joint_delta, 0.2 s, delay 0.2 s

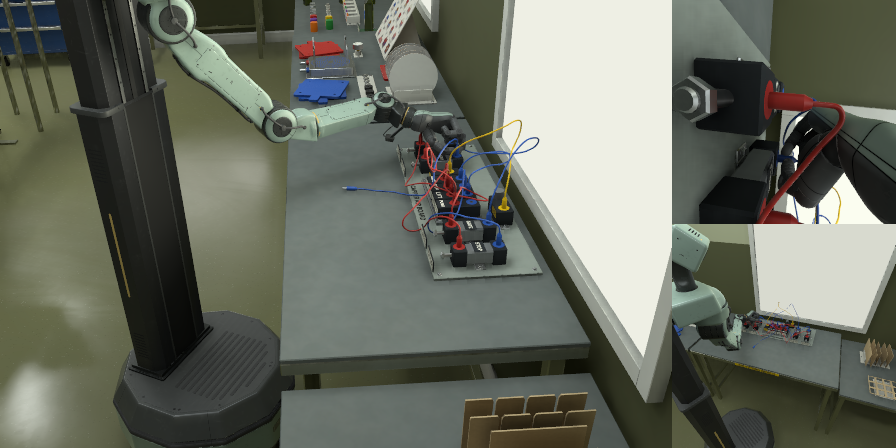R joints -53 32 59 -63 -48 8, 668 480 62, 74 -42 -53, 57 80 17, 0, tips 16 46 128, 24 69 134, 8 54 76, -13 51 68. Torso joints 635. Base. Camera 1142 -1300 906, -38 77 -51, 91 42 -4

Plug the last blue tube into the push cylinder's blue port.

R498517486529475455501t510526482i507469476m500500500r500500500 B500500500
